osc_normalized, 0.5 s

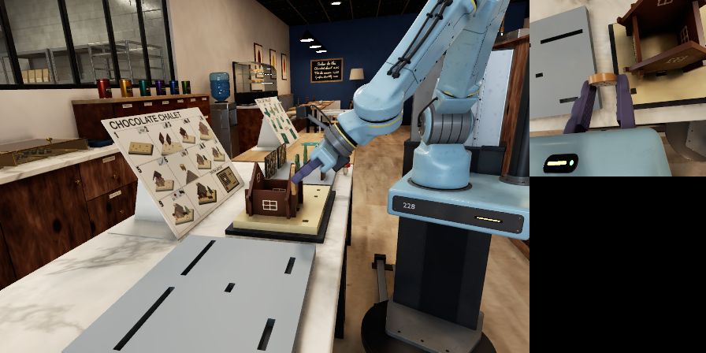R 531 -185 962, 28 -70 -66, -93 -37 0, 29. Base. Camera 1069 142 1132, -76 -59 -27, -61 79 -5

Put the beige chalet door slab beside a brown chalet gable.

[-0.457, -0.152, -0.117, -0.008, 0.007, -0.013, 0.24, 0.000, 0.000, 0.000]
